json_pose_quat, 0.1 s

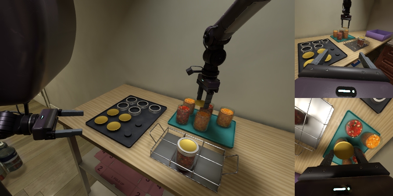R 303 -587 154, 0 0 -100, 99 -13 0, 66. L 249 -62 155, 12 -98 -18, -99 -12 0, 100. Base. Camera -192 -202 476, 85 -21 -48, -22 -98 3
{"right": {"position": [0.303, -0.587, 0.154], "rotation": [0.002, -0.753, -0.658, -0.001], "gripper": 0.066}, "left": {"position": [0.249, -0.062, 0.155], "rotation": [0.426, 0.574, -0.509, 0.480], "gripper": 0.100}, "base": [0.000, 0.000, 0.000]}

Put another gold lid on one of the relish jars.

{"right": {"position": [0.304, -0.643, 0.162], "rotation": [0.001, -0.763, -0.647, 0.000], "gripper": 0.064}, "left": {"position": [0.248, -0.062, 0.155]}}
